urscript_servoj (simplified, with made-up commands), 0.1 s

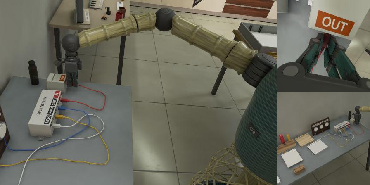R joints 100 54 66 70 102 77 23, 862 -554 55, -1 1 -100, -18 -98 -1, 13. Torso joints 603. Camera 843 493 866, -25 -74 -63, -97 21 13
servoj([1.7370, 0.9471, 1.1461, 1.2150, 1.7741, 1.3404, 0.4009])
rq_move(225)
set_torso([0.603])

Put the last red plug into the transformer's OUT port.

servoj([1.7344, 0.9430, 1.1465, 1.2060, 1.7733, 1.3357, 0.3969])
rq_move(254)
